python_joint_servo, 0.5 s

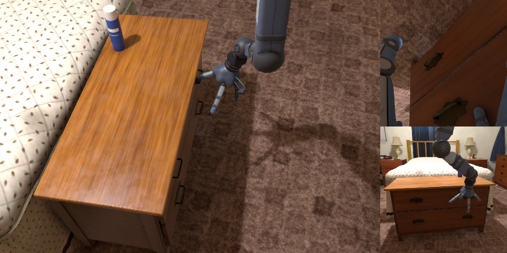R joints 48 -20 83 -39 -53 -49, 194 -6 74, 32 22 -92, 76 52 38, 150, tips 0 -86 147, 115 0 129, 0 91 144, -114 0 129. Torso joints 497. Base. Camera -480 729 1158, 46 -40 -80, -70 -71 -5
arm.servo_j([0.830, -0.349, 1.444, -0.682, -0.921, -0.848])
arm.gripper.move(0.150)
arm.move_thumb(0.000, -0.086, 0.147)
arm.move_index(0.115, 0.000, 0.129)
arm.move_middle(0.000, 0.091, 0.144)
arm.move_ring(-0.114, 0.000, 0.129)
torso.move(0.497)
base.move(0.000, 0.000, 0.000)

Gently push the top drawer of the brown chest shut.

arm.servo_j([0.727, -0.337, 1.442, -0.647, -0.897, -0.782])
arm.move_thumb(0.000, -0.085, 0.147)
arm.move_middle(0.002, 0.102, 0.138)
arm.move_ring(-0.115, 0.000, 0.129)
